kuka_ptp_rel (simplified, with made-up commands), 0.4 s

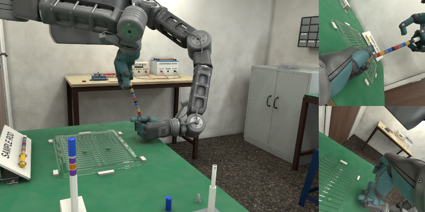R joints 84 11 -95 74 -58 94 66, 441 20 179, -1 6 -100, -100 10 1, 17, tips 17 25 106, 17 69 108, 6 44 80, -10 41 68. L joints 64 29 -123 62 18 71 134, 403 59 52, -77 -63 4, -62 77 13, 0, tips 54 -100 78, 23 -46 56, 5 -45 53, -12 -43 47. Torso joints 388. Base. Camera 1255 -224 328, -88 40 -23, 41 91 3

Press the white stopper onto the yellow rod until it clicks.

R: PTP_REL {A1 0.94, A2 0.09, A3 -0.57, A4 0.31, A5 -0.20, A6 0.89, A7 1.50}
R: GRIP(16.3)
R: SET_middle({middle_x 0.1, middle_y -1.4, middle_z -3.2})
R: SET_ring({ring_x 1.0, ring_y -1.6, ring_z -2.3})
L: PTP_REL {A1 -0.03, A2 -0.06, A3 0.01, A4 -0.15, A5 0.00, A6 0.08, A7 0.01}
